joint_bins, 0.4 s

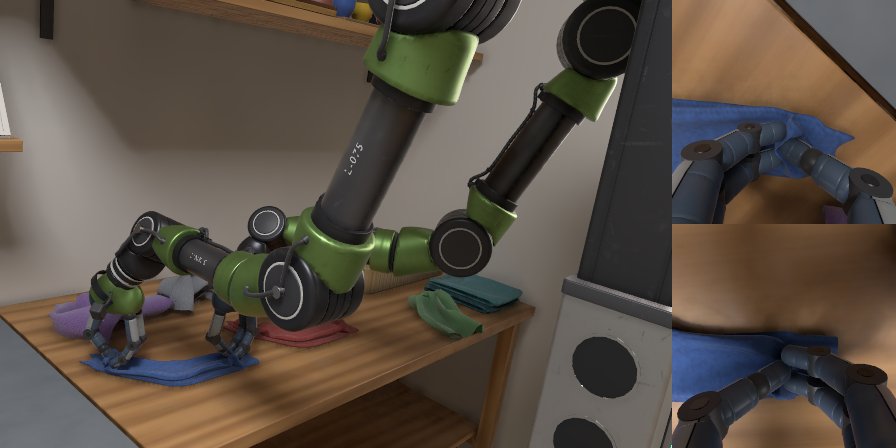R joints -27 17 71 37 -72 110, 517 71 21, 0 0 -100, 0 -100 0, 0, tips 0 -4 140, 12 7 144, -12 6 144. L joints -1 13 77 -26 -58 -137, 606 250 21, 0 0 -100, 83 56 0, 0, tips 0 6 141, 12 -6 144, -12 -6 144. Torso joints 697. Base. Camera -266 745 533, 63 -74 -23, -74 -66 13

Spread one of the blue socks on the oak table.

129 127 129 128 127 128 0 128 124 131 128 132 130 128 131 130 129 129 127 128 129 128 0 128 131 131 128 125 130 128 125 129 128 128 128 128
